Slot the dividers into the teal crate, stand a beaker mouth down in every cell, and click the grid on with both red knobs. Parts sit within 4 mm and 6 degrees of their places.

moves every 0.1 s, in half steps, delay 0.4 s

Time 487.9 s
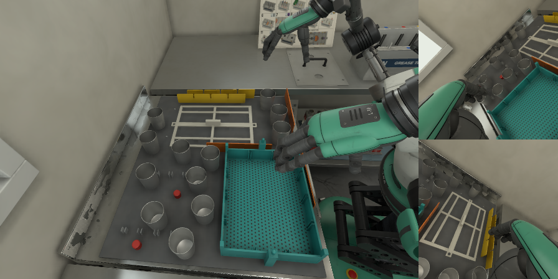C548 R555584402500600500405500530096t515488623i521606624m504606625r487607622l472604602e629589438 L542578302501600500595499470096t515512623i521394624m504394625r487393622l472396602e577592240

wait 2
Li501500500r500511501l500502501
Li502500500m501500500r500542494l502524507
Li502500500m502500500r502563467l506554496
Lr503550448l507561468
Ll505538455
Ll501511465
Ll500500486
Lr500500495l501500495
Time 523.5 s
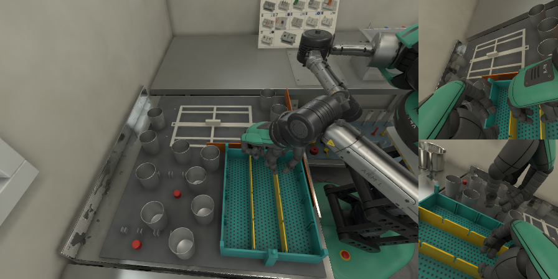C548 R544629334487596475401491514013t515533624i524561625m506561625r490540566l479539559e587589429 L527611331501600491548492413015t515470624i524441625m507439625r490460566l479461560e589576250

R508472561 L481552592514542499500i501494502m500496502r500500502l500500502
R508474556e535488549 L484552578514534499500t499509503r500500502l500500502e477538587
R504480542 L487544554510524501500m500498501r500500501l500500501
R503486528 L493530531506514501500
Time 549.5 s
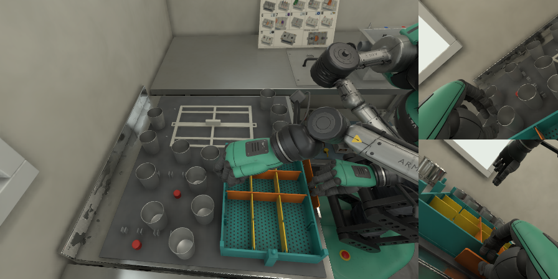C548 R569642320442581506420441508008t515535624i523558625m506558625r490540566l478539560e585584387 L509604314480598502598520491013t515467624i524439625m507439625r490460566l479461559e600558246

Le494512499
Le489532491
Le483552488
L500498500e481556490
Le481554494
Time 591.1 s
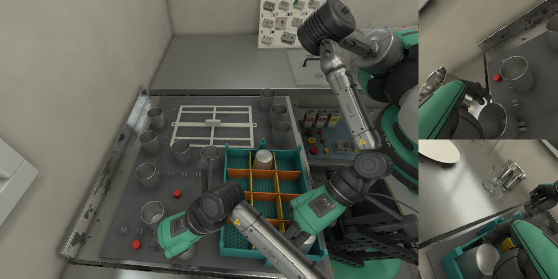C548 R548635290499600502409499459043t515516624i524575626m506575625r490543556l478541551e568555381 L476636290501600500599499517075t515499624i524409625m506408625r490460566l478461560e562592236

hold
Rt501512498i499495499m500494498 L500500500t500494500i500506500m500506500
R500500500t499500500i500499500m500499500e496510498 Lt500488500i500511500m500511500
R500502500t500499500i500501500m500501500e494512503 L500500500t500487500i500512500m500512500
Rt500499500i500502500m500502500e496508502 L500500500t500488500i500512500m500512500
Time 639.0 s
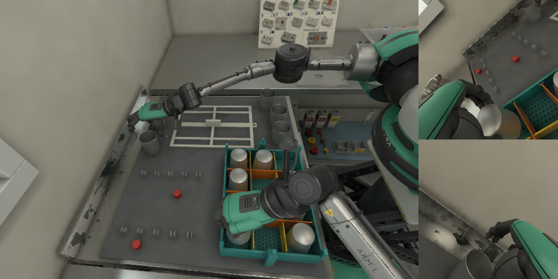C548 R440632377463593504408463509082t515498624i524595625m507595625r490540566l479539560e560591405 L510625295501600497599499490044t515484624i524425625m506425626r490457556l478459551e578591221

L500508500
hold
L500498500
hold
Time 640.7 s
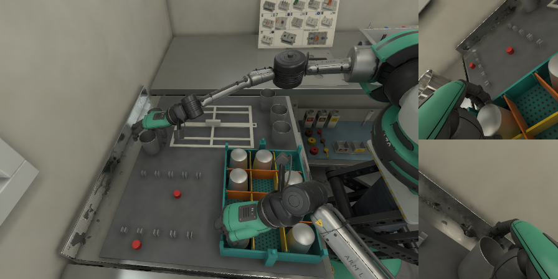C548 R440641377463593504408463509082t515498624i524595625m507595625r490540566l479539560e560595404 L510636295500600497599499490044t515484624i524425625m506425626r490457556l478459551e578594221

R502500500t500511500i500488500m500488500 Lt500501500i500497500m500497500
Rt500499500i500496500m500499500 Lt500502500i500497500m500497500
Rt501508499m500499499r500500499l500500499 Lt500507500i500492500m500491500r500500503l500501503
Rt502517498i499496499m500496498r500500497l500500497 Lt500511500i500487500m500487500r500501504
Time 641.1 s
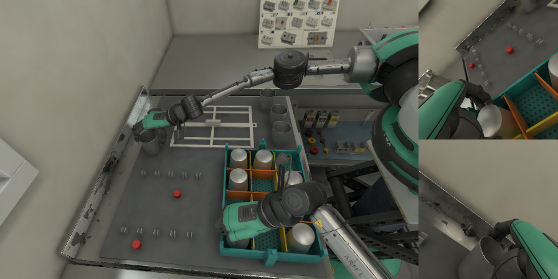C548 R440641377463593504408463509063t515507624i524585625m507586625r490540566l479539560e560595404 L510636295500600497599499490047t515487624i524424625m506424626r490457556l478459551e578594221

R500494500t502523497i499492499m500492498 L500494500t500512500i500486500m500486500r500502507l501502506
R500480500m500491498r500500497l501500497 L500482500l501501503
R506460495494500499500t502523497i498488499m500488498r500500497l501501498 L496466500506498499500t500503500r500499503
R515442488484500498500l501501498 L490452503516498498500r500500502l500500502
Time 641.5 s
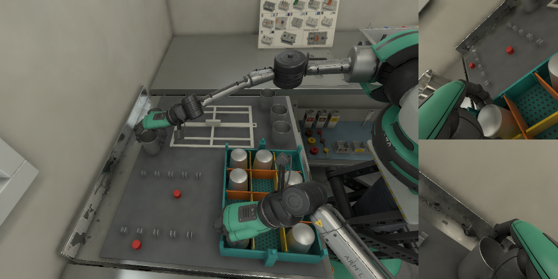C548 R441641377463593504408463509055t514510624i524580626m507581625r490540566l479539559e560595404 L510636295500600497599499490055t515489624i524419625m506419626r490457556l478459551e578594221

R530432479470500499500r500500497l500500498e510470553 L481446508530498495500r500500502l500500503
R543436467456500499500t501524496l500500498e519476568 L471446513543496492500l500500502
R554442460443500496500r500501497l500500498 L463448516555494488500r500501501l500500502
R558448454437500494500 L459452516561494488500r500501501l501500501
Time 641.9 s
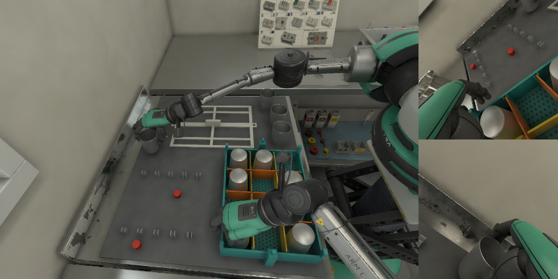C548 R441638377463593503408463510052t515513624i524580625m506580625r490540562l479540556e560594405 L510633295501600498600499490080t515501624i524406625m506406626r490459563l479461556e578593221

R560448454435502497500r500501498l500501498 L459454516563494489500e510500495
R561450449435500497500 L460456518563494489500
R561450449435500497500 L460458518563494487500
R561454449433500495500r500501499l500501499 L460460520563494487500
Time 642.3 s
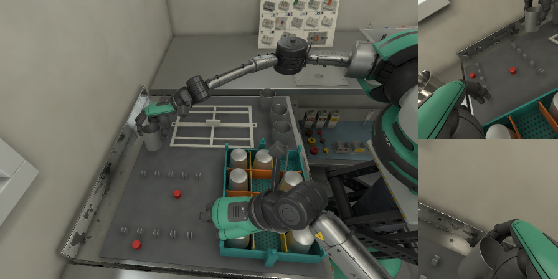C548 R448625370464591477407468519051t515512624i524579625m506579625r490540559l479540553e564590417 L505622299506597525600496492080t515501624i524406625m506406626r490459565l478461559e580592220

R561454449433500495500e528530537 L460460520563492487500
R561454449435500497500e525534532 L460460522563492487500
R561454447435500497500i499489499r499502499e522542522 L462462524563494487500
R561456446435500497500e521554512 L462462524563494489500
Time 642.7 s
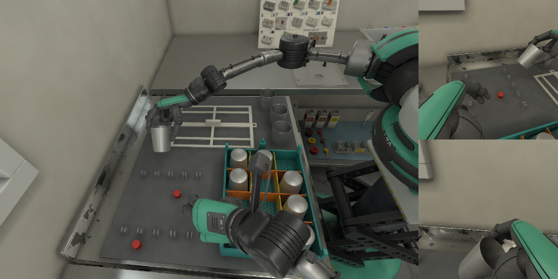C548 R460614359466573441407482531051t515512624i524579625m506579625r490541557l478541551e570593429 L497613304511576564599491493080t515501624i524406625m506406626r490460566l479461559e581594219

R555458446439498496500 L464464526559494490500
R549464447447498497500 L469470529553494490500
R535472452460500498500 L477478531539496492500
R522482464474500499500 L487486526524496496500
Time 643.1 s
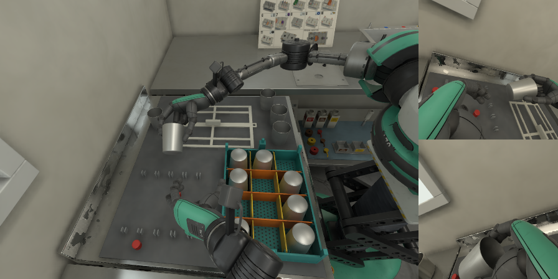C548 R472604348467542415407500536051t514512624i524579625m506579625r490542556l478542551e575601435 L489604309512541590599486493080t515501624i524406625m506406626r490460566l479461559e578599221

R510492479486500499500 L496490517512498499500
hold
L502498504
R500498500
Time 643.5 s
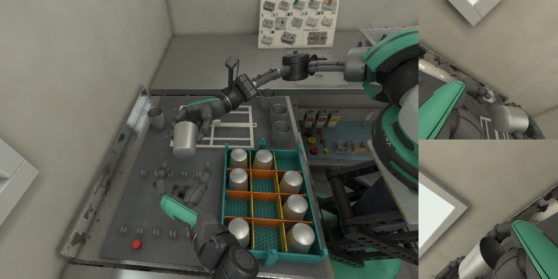C548 R482595337467509406407515534051t514512624i524579625m506579625r490543556l478542551e577612433 L482596315511506599598482491080t515501624i524406625m506406626r490460566l479461559e574607226

hold
hold
hold
L508496515500492500500t500495500i500505500m500505500
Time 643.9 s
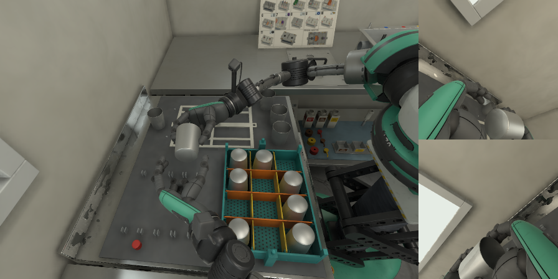C548 R483594335467503406407517533051t514512624i524579625m506579625r490543556l478542551e577615431 L481595317510501600598482491080t515501624i524406625m506406626r490460566l479461559e574608227

L511494529498486500500t500489500i500511500m500510500
L511494529t500489500i500512500m500511500
L506498517500496500500t500489500i500512500m500512500
Lt500490500i500512500m500512500
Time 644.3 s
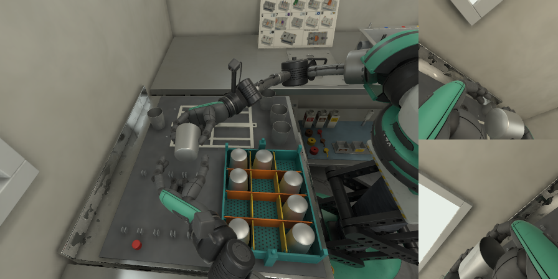C548 R483594334467503406407517533051t514512624i524579625m506579625r490543556l478542551e577615431 L481595318509501600598482491079t515500624i524406625m506406626r490460566l479461559e574608227

L500500502t500490500i500512500m500513500
Lt500491500i500502500m500510500
Lt501497499i499502499m500502498
Lt501488498i499506499m500505497r500499498l500500498
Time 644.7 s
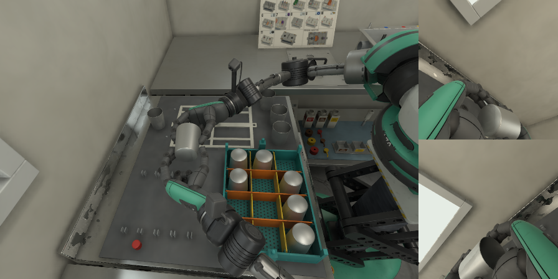C548 R483594335467503406407517533051t514512624i524579625m506579625r490543556l478542551e577615431 L483594322503501600598482497055t515489625i524419626m506418626r490460566l479461559e574605226

Rt501512499i499495499m500495499 Lt502480496i499511498m500509496r500500497
R500498500t499500500i500499500m500499500 L502496500t502480496i499511498m500511497r500500497l500500497
Rt500499500i500501500m500501500 Lt502478496i498513498m500513497r500500497
Rt500499500i500502500m500502500 Lr500500497l501499498
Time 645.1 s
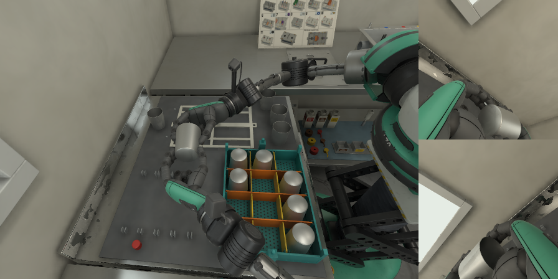C548 R483594335468503405407517533051t514512624i524578625m506579625r490543556l478542551e577615431 L482594323503501600598482497046t515485625i524424625m506424626r490460566l479461559e574605226

Rt500499500i500503500m500503500 Lr500500497l501499498
Rt500499500i500503500m500503500 Lr500500497l500499498
R501498512t500493500i500509500m500508500r500498504l500499503 L501500488e505494493
R501498534t501487499i500513500m500513500r500499504 L499498466r500499497l500500498
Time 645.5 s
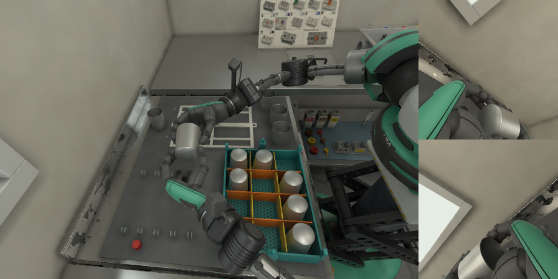C548 R483594335467503405407517533055t514509624i524579625m506580625r490543556l478542551e577615431 L483594323503501600598482497044t514483624i524425626m506425625r490460562l479460556e574605226

R499500548504500500500t501489500i500512500r500498507l501498506 L499498456498500500500
R495504545508500501500t501496500i500506500r500500504l501499503 L504502465492502501500m500511497l500499498
R483510548522500502500m500502500r500500503l500500503e507454531 L514506480480504502500
R468522564536500502500t500502500r500500502l500500502e505434532 L523512490464504506500r499499499l500499499
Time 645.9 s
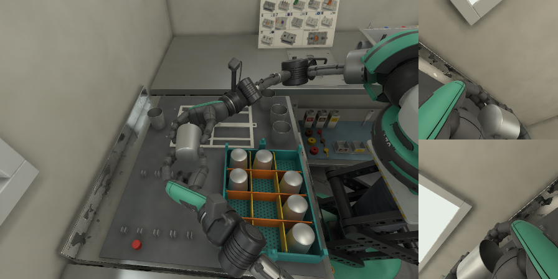C548 R483594336467504406407517533066t514505625i524586626m506586625r490542558l478541552e577615431 L483594321503501600598482497043t515484624i524425626m506425625r490460559l479459554e574604226

R454526583551500503500r500500502e503422528 L534516495451506509500
R447532590561498504500r500500502 L540520498441508510500
R443534592567498503500l501500501 L542524502437508511500
R441536593567500503500r500499501 L543526504437508511500
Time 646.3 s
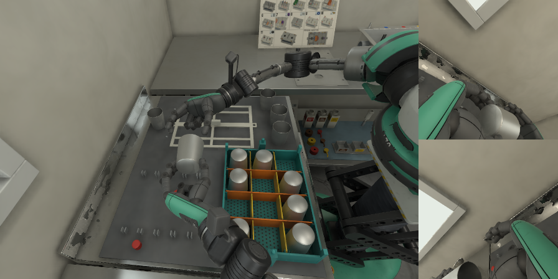C548 R481596346467513406407513534082t515498624i524595626m506595625r490541563l478540557e580610438 L484595315505510599598483497043t515484624i524425626m506425625r490459557l478458552e577603223

R441538591567500503500r500499501 L543526504437508511500
R441540589567500503500l500499501 L543526506435510509500
R441538589567500503500 L543524506435510511500
R443540588569500505500 L545526507435510511500
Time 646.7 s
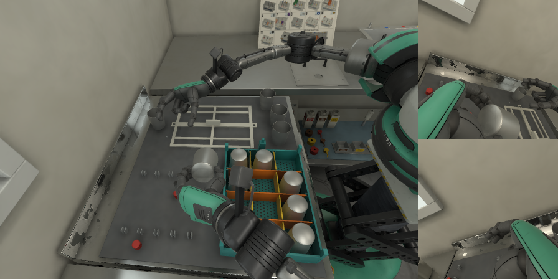C548 R470604364468549419406496535081t515498624i524595626m506595625r490541565l478540558e580596441 L492601314507549587599489498043t515484624i524425626m506425625r490458556l478458551e579595221

R443540588569500505500e470478463 L545528507437508511500
R441542587567500505500 L545530509437508511500e467472530
R442542582563500506500 L541532508439508510500
R449546574559500504500 L539534508444508508500
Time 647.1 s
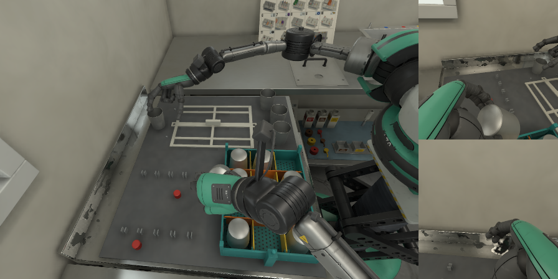C548 R458613383467579448407479529081t515498624i524595626m506595625r490540566l478539560e576591437 L501608314507582557600494496043t515484624i524425626m506425625r490458556l478458551e576590222

R462544556547500503500 L531534507456506505500
R473536535530500503500 L521530504472504503500
R488524515516500502500 L510520501486502501500
R496510504
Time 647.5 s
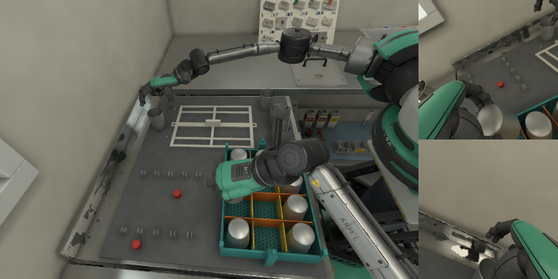C548 R446622402464592486407466516081t515498624i524595626m506595625r490540566l478539560e570588429 L509615314503599517600499492043t515484624i524425626m506425625r490458556l478458551e570585227

hold
R500500500
R500500500
R500502500 L500502500
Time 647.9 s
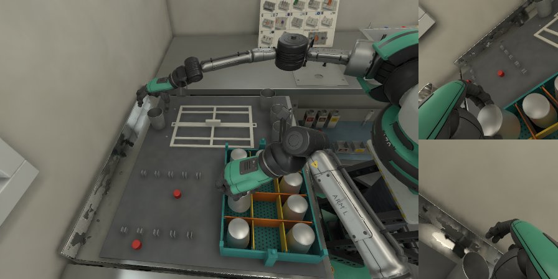C548 R442628409463593503407463509081t515498624i524595626m506595625r490540566l478539560e566590422 L512620314501600500599499490043t515484624i524425626m506425625r490458556l478458551e566585232

R500512500 L500518500502500502500
R502526500 L500538500
R502542500 L498560500502500502500
R500550500 L498568500
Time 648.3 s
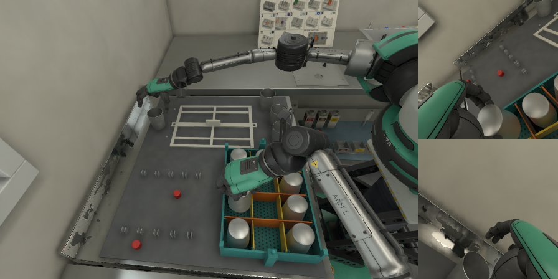C548 R442629409463593504408463509081t515498624i524595626m506595625r490540566l478539560e566590421 L512620314501600499599499490043t515484624i524425626m506425625r490458556l478458551e566585232

R500546500 L500556500e504516496
R500532500 L502534500
R502516500 L502512500
hold
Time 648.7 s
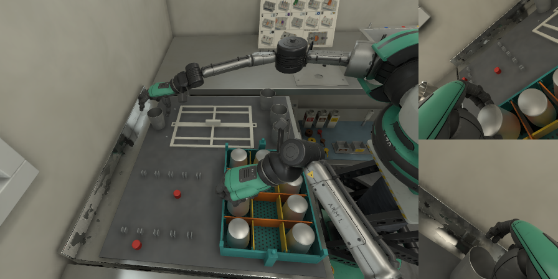C548 R442635409463593504408463509081t515498624i524595626m506595625r490540566l478539560e566592421 L512629314500600501599500490043t515484624i524425626m506425625r490458556l478458551e567588231

hold
hold
Rt500506500i500495500m500494500 L500502500t501488498i500506499m500506499
R500500500t500511500i500490500m500489500 Lt501500500i500501500m500501500
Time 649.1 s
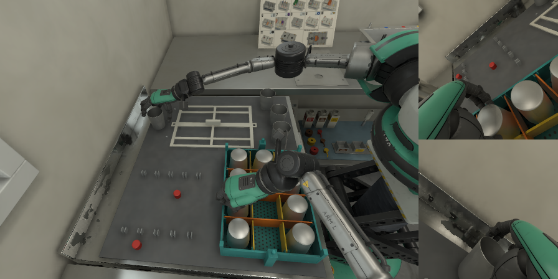C548 R442641409463593504408463509081t515498624i524595626m506595625r490540566l478539560e565596420 L512636314500600501599500490043t515484624i524425626m506425625r490458556l478458551e567590230

Rt500512500i500489500m500488500 Lt500501500i500499500m500499500
R500500500t500511500i500489500m500488500 Lt500501500i499498500m500498500
Rt500511500i500489500m500488500 Lt500501500i500498500m500498500
Rt500499500i500496500m500499500 Lt500502500i500497500m500497500
Rt500508500i499499500m500498499r500500499l501500499 Lt500507500i500492500m500492500r500501504l500502502
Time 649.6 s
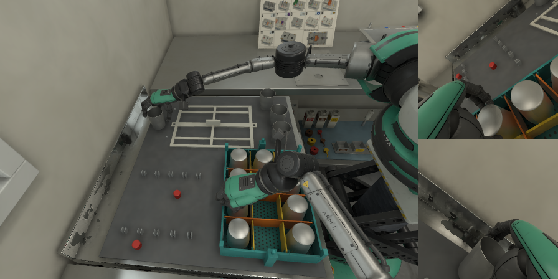C548 R442641409463593504408463509066t515506624i524588626m506587625r490540566l478539560e566596420 L512636314500600501599500490046t515486624i524425626m506425626r490458556l478458551e567590230

R500498500t501517498i499496499m500495498r500500497l501500497 L500498500t500512500i500487500m500487500l500501503
R502488500t502524497i499492499m500491498 L500488500t500513500i500486500m500486500r501503504l501503504
R502470498498500500500t502522497i499491499r500500497l501500497 L498474500502500500500t500508500r500501505l501501505
R511450489488500501500t501523496i499488499m500488497r500500497l501501497e509474525 L492458503510498497500m500496499
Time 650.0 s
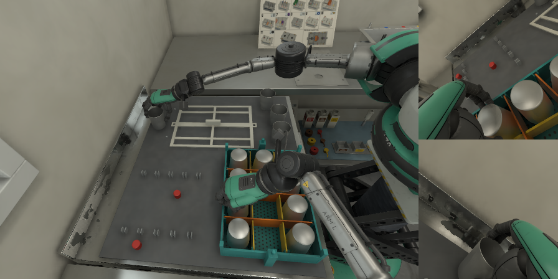C548 R442641409463593504408463509056t515509625i524580626m506581626r490540566l478539560e565596420 L512636314500600501599500490051t515487624i524421626m506421626r490458556l478458551e567590230

R522436478478500500500m500487497 L486446505521494492500r500499503l500499503
R538436462462502498500r500500497l500500498 L475444511535490486500r500500502l500500502
R549438447447500495500m500489498r500501497l500500498 L465448514546486481500r500500502
R558444438439500496500 L459452516556484478500e509502491
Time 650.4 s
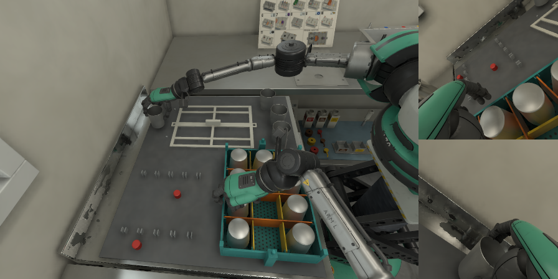C548 R442638409463593503408463509053t515513625i524581625m506581625r490540562l479539556e566595421 L512633314500600502599500490079t515501625i524406626m506406626r490461563l479461557e567590230

R560448436437500496500 L458454518558484478500
R562450433435500497500t501524496i499490499r500501498l500501499 L458454518560484478500
R562450433435500495500e537508542 L460458518560484478500
R561452431435500495500e534508537 L460458518560482478500
